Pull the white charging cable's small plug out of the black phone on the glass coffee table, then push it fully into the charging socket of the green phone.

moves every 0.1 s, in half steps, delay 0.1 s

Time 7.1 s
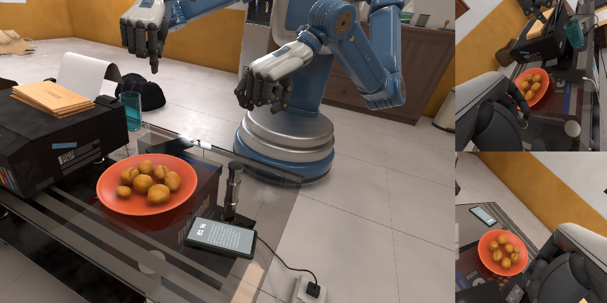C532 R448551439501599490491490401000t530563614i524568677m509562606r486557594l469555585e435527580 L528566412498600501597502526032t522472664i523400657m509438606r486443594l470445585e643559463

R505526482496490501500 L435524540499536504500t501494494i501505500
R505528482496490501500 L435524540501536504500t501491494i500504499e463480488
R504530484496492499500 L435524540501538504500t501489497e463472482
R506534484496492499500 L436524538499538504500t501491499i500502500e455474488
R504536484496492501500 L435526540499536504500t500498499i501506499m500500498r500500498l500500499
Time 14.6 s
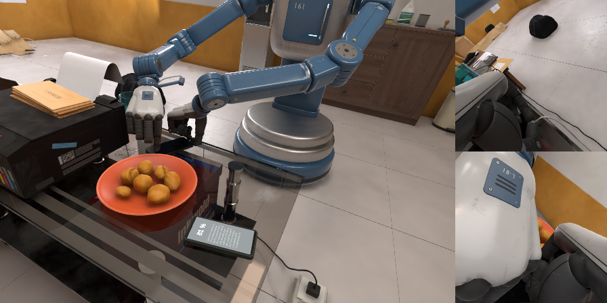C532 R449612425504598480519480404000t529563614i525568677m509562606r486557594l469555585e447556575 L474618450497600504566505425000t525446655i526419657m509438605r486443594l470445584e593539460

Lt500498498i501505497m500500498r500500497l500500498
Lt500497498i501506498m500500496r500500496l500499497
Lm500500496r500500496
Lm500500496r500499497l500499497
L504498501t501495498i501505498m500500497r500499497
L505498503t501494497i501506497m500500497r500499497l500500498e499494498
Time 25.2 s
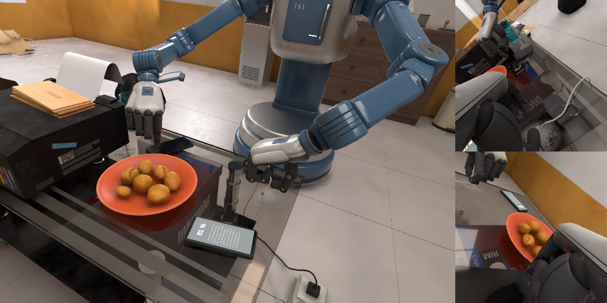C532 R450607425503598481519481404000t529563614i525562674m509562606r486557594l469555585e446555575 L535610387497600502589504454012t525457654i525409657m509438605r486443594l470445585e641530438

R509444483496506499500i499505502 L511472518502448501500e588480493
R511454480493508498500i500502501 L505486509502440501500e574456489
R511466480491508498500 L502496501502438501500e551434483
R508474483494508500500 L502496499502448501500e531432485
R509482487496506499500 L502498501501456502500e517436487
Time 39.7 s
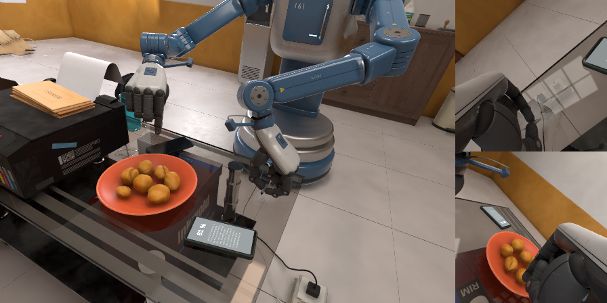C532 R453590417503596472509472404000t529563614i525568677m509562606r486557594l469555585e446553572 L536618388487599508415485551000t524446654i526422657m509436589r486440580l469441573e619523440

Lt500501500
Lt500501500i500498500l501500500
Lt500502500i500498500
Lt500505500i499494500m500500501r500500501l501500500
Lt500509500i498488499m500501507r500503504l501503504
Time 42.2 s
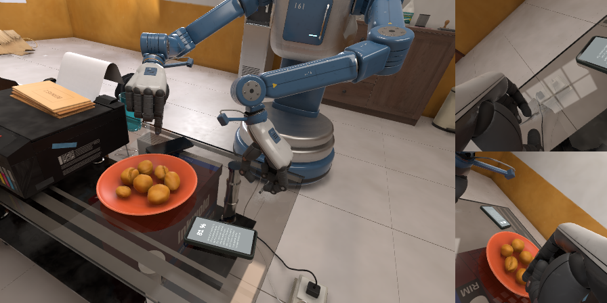C532 R453590417503596472509472404000t529563614i525568677m509562606r486557594l469555585e446553572 L531616391487599508415485551014t524458655i524408657m509439605r486443594l470445584e616522441

L495498504
L491498505
L493498504
L497498503
L501498502i500501500
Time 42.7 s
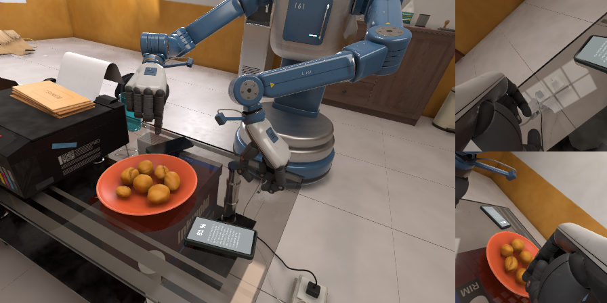C532 R453590417503596472509472404000t529563614i525568677m509562606r486557594l469555585e446553572 L529616392487599508415485551014t524458655i524408657m509439605r486443594l470445584e614523442

hold
hold
hold
L504500499500496500500t500499500i500502500
L505504496500492500500t500496500i501505500
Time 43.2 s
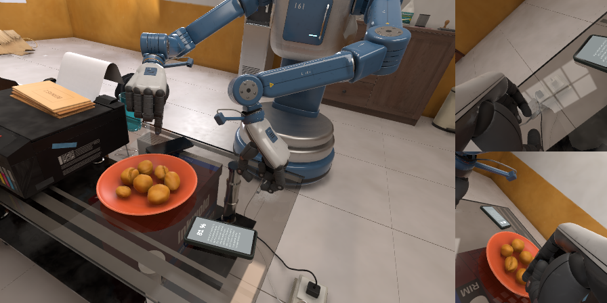C532 R453590417503596472509472404000t529563614i525568677m509562606r486557594l469555585e446554572 L529616392487599508415485551014t524458655i524408657m509439605r486443594l470445584e614523442

L507508496500488500500i501505500
L505510496500488500500t500496500i500505500
Lt500497500i500504501
L501506502i500503501
Lt500497500i500503502
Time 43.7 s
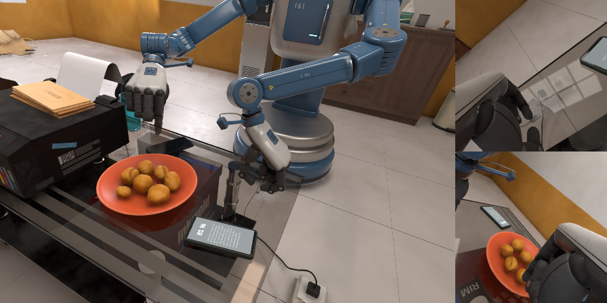C532 R454590417503596472509472404000t529563614i525568677m509562606r486557594l469555585e446553572 L530617390487599507411485544006t524454655i526416655m509439605r486443594l470445584e612524443

L499506504501500502500t500496500i500503502
Lt500496500i500503502
Lt500495499i500503501
Lt500496499i500504501
Lt500496500
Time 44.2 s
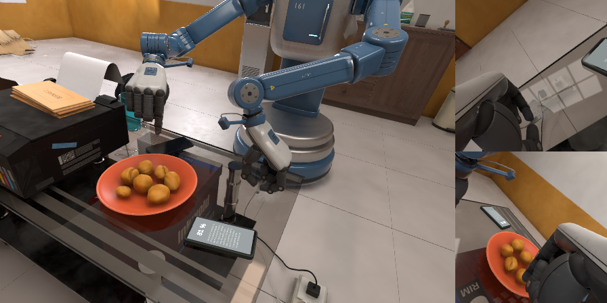C532 R454590417503596472509472404000t529563614i525568677m509562606r486557594l469555585e446554572 L531617390486599506411485543000t524449655i526420656m509439605r486443594l470445584e613524443

Lt500497500i500503501
Lt500496500i501503501
Lt500496500i501503502
Lt500496500i501503502m499499501
Lt500498499i500501500m499500500r500500499
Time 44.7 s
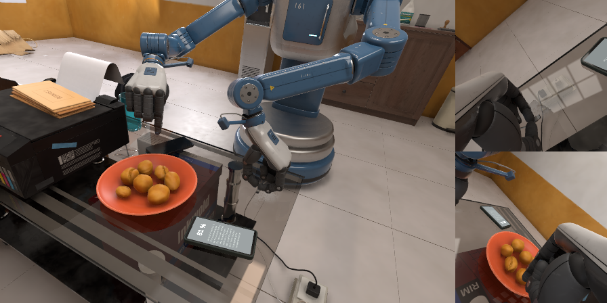C532 R453590417503596472509472404000t529563614i525568677m509562606r486557594l469555585e446554572 L531617390486599506411485543000t524443655i527424655m509439605r486443594l470445584e613524443

Lt500497499i500501500m500500496r500500496l501499497
Lt500497498l501499496
L502506501t500499499i500500501l501500497
L508506498502498501500t500503499i499496501m500500501r500500501l500501501
L512506497502496499500t500507500i499492502m500500503r500500503l500500503
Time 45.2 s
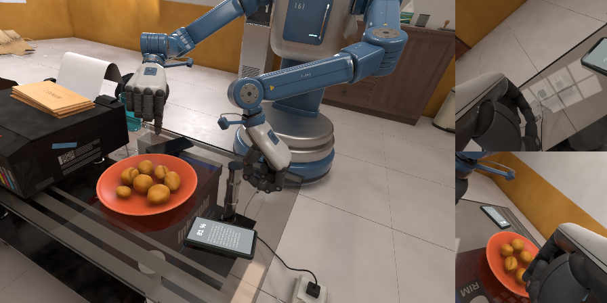C532 R453590417503596472509472404000t529563614i525568677m509562606r486557594l469555585e446554572 L531617390486599506411485543000t524443655i528426655m509438601r486443590l470444581e613524443

L508506498500496500500t500508500i499490502l500500503
L504504501i498489503m500500503l500500502
R501496502 Lt500503500i497490503
Li497491504m500500501
R501498502
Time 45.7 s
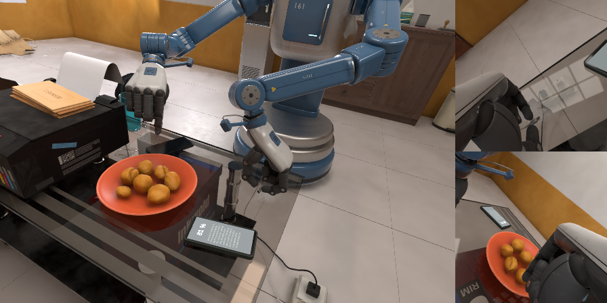C532 R453590417503596472509472404000t529563614i525568677m509562606r486557594l469555585e446554572 L532618389486599506410485541004t524451655i525415656m509438606r486443593l470445584e613524443

Li499499501
hold
hold
L501500504i500500501
hold
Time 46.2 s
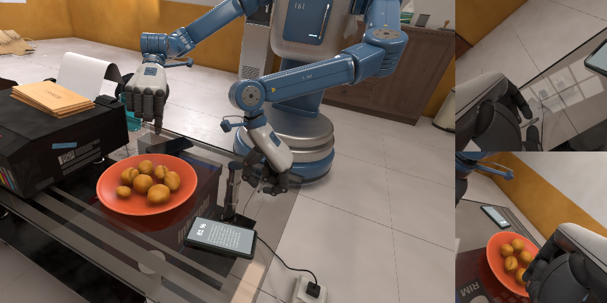C532 R453590417503596472509472404000t529563614i525568677m509562606r486557594l469555585e446554572 L532618389486599506410485541004t524452655i525414657m509438606r486443593l470445584e613524443

hold
R502496499 L502500501503504503500i500500501
L505498503504510505500e513496494
L507496502504512505500i500501500
R502498501 L509496502502512506500
hold
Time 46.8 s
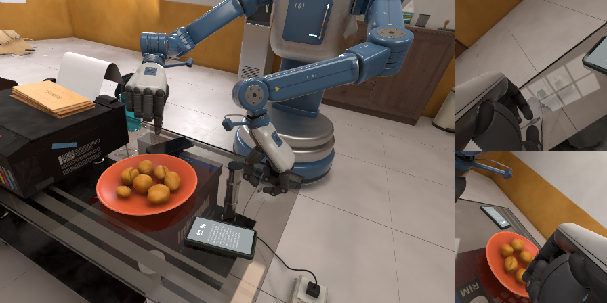C532 R453590417503596472509472404000t529563614i525568677m509562606r486557594l469555585e446553572 L533618390485599508413483546004t524452655i526415657m509439606r486443593l470445584e616523441

hold
hold
hold
L500496500t501497500i501504500
Lt500495500i500506500
hold
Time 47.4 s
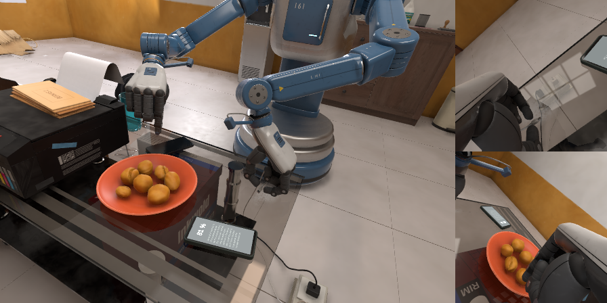C532 R453590417503596472509472404000t529563614i525568677m509562606r486557594l469555585e446553572 L533618390483598509414481548003t524451655i526416657m509439606r486443593l470445584e619523441

Lt500496500i500506499
Lt500497500i501506499
L502498499t500502500i501501499
Lt500499498i501502498m500499498r499500499l500500499
Li500502498m500500496r499499496l501499497
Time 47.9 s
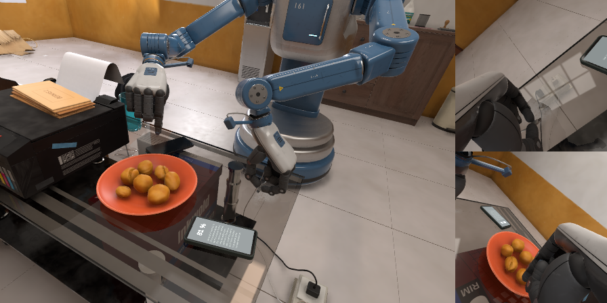C532 R454590417503596472509472404000t529563614i525568677m509562606r486557594l469555585e446553572 L533618390483598509414481548000t524447655i526421658m509439605r486443593l470445584e618523441

Lt501497499i500503499m500500495r500500496l501499496
Lm500500495r500500496
Lm500500496r500499497l500499497
Lr500499497
Lm500500498l500500498
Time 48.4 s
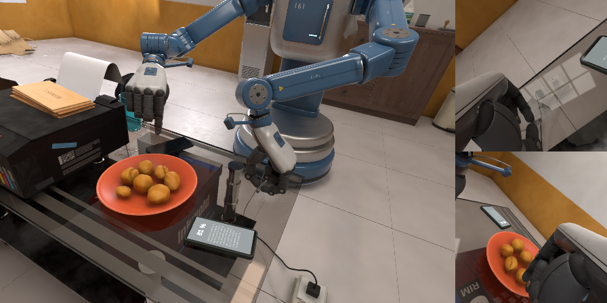C532 R454590417503596472509472404000t529563614i525568677m509562606r486557594l469555585e446553572 L533618390483598509414481548000t524448655i526422657m509438599r486443588l470443580e618523441

hold
hold
L501498502496500493500
L499500502492500486500
L495500506491500482500
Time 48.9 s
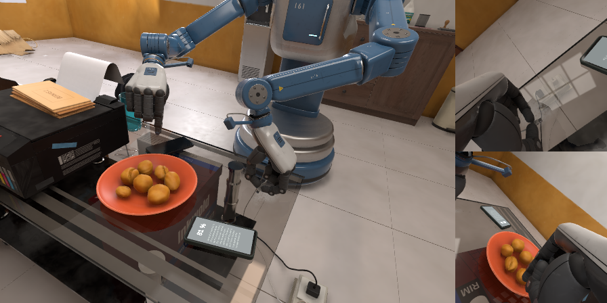C532 R454590417503596472509472404000t529563614i525568677m509562606r486557594l469555585e446554572 L533618389485598508414483548000t525447655i526422657m509438597r486442587l469443578e618523441

L497502505491500482500
L497502503491500484500
L499502502492500486500
L499504502492500486500
L499504502492500488500
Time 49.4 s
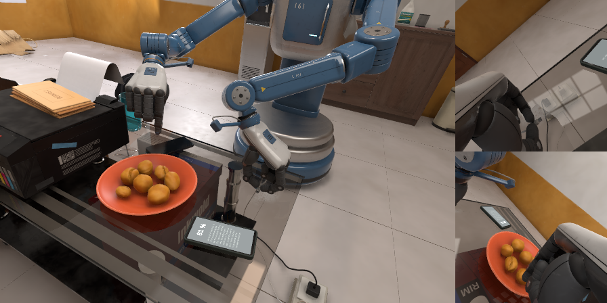C532 R454590417503596472509472404000t529563614i525568677m509562606r486557594l469555585e446553572 L533618390499600501413498549000t525448655i526422657m509438597r486442587l469443578e607523445

L499504502495500491500
hold
hold
L502506501
L502508501
L502510501
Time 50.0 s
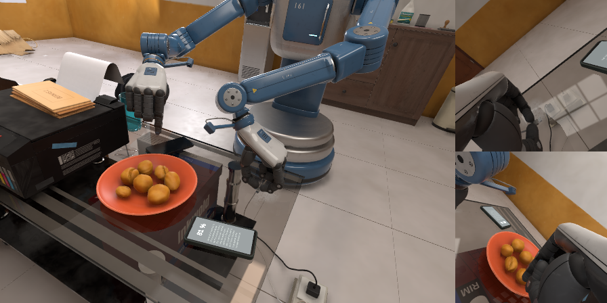C532 R454590417503596472509472404000t529563614i525568677m509562606r486557594l469555585e446553572 L533619390505600497413506549000t525448655i526422656m509438597r486442587l469443578e603524447

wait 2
Lt500495498i501504499
Lt500492497i501507498m500499498r499499497l501499498
Lt500491496i501508497m500500496r500499496l501499497
L502508501m500500496l501499497
L502502501m500500496r500499497l500499497
L503496503m500499496r499499497
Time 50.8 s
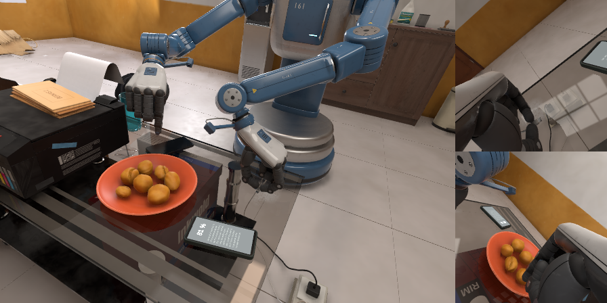C532 R454590417503596472509472404000t529563614i525568677m509562606r486557594l469555585e446554572 L533619389505600497413506549000t524448655i526422656m509438593r486441583l470442575e602524448

L503484503
L501474502m500499498r499498498l500499498
L500476500
hold
hold
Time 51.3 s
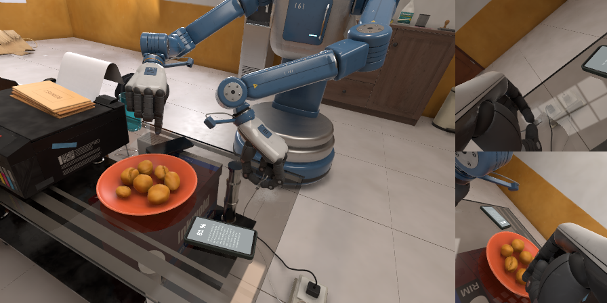C532 R454590417503596472509472404000t529563614i525568677m509562606r486557594l469555585e446553572 L533615390505600497413506549000t523448655i526423657m509436589r485439580l469440572e604522446

hold
hold
hold
L504486484498516501500e508486491
R503498497 L505476467496530501500e525476480
R518496476498502501500 L509472452496538501500e537474477
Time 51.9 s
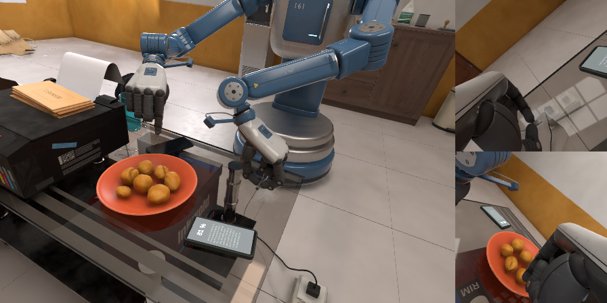C532 R453590417503596472509472404000t529563614i525568677m509562606r486557594l469555585e446554572 L533614388505600496416506554000t523448655i526423657m509436589r485439580l469440572e604522446

R536496452494504502500 L507480452496538501500e536482481
R548498436492506500500 L506490450494538502500e530484483
R551500431492506500500 L506494448494538502500
R550498429492506500500 L506494448494540502500
R552496428490506503500 L508494448494540502500
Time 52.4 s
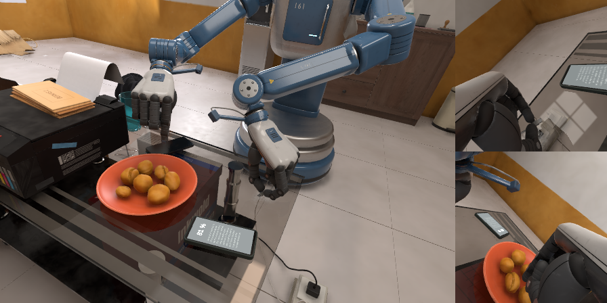C532 R462591403502595468506468405000t529563614i525568677m509562606r486557594l469555585e452556562 L534611375503600492439509578000t523448655i526423657m509436589r485439580l469440572e614515440

R553498430490508503500 L506494448492538502500
R553498430490508501500 L506494448492538502500
R550498429490506501500 L506494448493538504500
R550496429490506501500 L508496448495538504500e536492489
R553498430490508503500 L508496448494538502500
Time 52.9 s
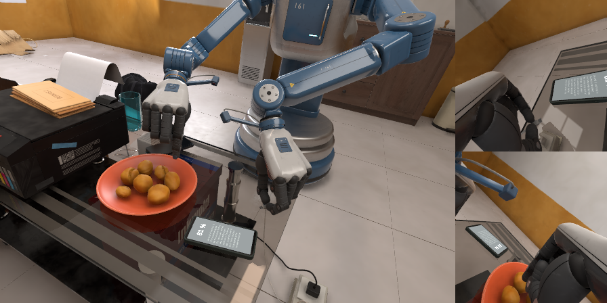C532 R473590387500593462501462407000t529563614i525568677m509562606r486557594l469555585e464560547 L534611363500599487465512593000t523448655i526423657m509436589r485439580l469440572e624513436

R553498430490508501500 L506496448492540502500
R549504433490508501500 L506496448493540504500
R544508437490506503500 L506498448493538504500
R539514443490506503500 L499500448495538504500
R533518449 L497506447495538504500e504512501
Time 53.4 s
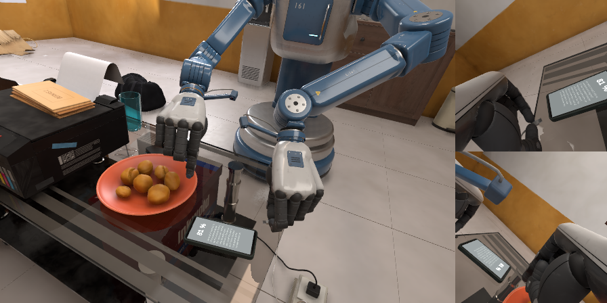C532 R485592368498590456496456410000t529563614i525568677m509562606r486557594l469555585e478561533 L535611348495599484500516599000t523448655i526423657m509436589r485439580l469440572e632511434

R526526455494504502500 L494510445493538504500
R521530458494504502500 L494512452493536504500
R522532460494504500500 L495508470495524504500
R520530461494504500500
R514518475
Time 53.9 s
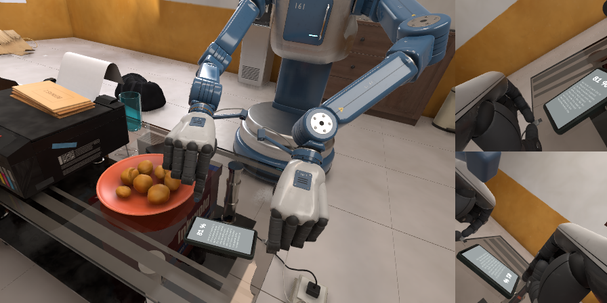C532 R491599356497588453494453412000t529563614i525568677m509562606r486557594l469555585e490559523 L533614337489598484527518594000t523448655i526423657m509436589r485439580l469440572e633513435

hold
hold
hold
hold
hold
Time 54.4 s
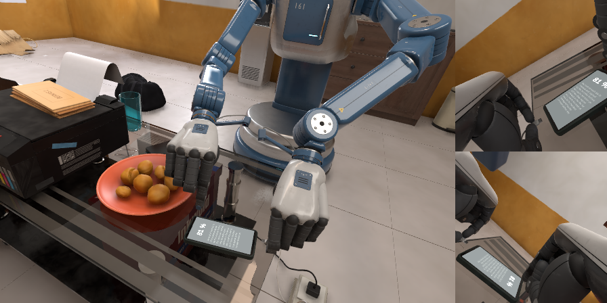C532 R492601354496587452493451413000t529563614i525568677m509562606r486557594l469555585e494558520 L533614337488598483527520594000t523448655i526423657m509436589r485439580l469440572e633514434

hold
R499498504 L497494503
hold
hold
R499496502
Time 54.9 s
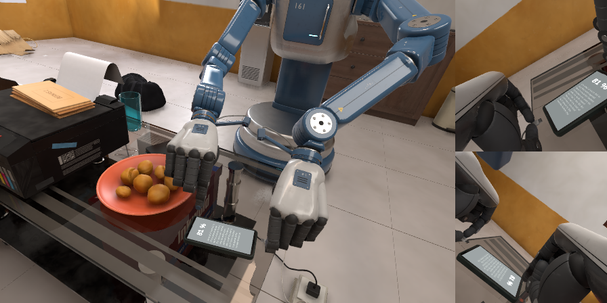C532 R492601354496587452493451413000t529563614i525568677m509562606r486557594l469555585e494559521 L532613337488598483527520594000t523448655i526423657m509436589r485439580l469440572e633514435

hold
hold
hold
hold
hold
